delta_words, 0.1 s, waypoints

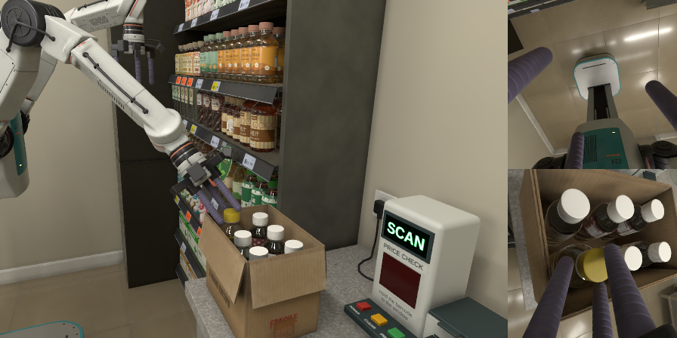R -49 324 777, 63 75 -23, 70 -67 -26, 41. L -409 52 1285, 0 100 0, 42 0 -91, 116. Camera 523, 1 27 96, 100 -3 0

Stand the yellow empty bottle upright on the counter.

R up 78 tipaway 0 close 39 L right 0 tipaway 0
